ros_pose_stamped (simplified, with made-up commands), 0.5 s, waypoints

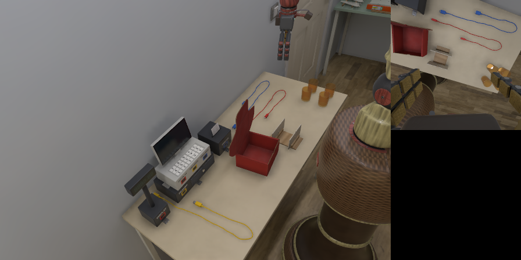R 392 -356 1268, 0 0 -100, 0 -100 0, 132. Base. Camera 334 841 1954, 31 -65 -69, -94 -30 -13
pose: {position: {x: 0.3917, y: -0.3559, z: 1.2682}, orientation: {x: 1.000, y: 0.001, z: -0.001, w: 0.001}}
gripper: {position: 0.1320}
base: {forward: 0.0000, left: 0.0000, turn_left: 0.000}

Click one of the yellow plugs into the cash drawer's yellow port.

pose: {position: {x: 0.3902, y: -0.3567, z: 1.2681}, orientation: {x: 1.000, y: 0.000, z: -0.002, w: 0.001}}
base: {forward: 0.0300, left: 0.0839, turn_left: -0.001}
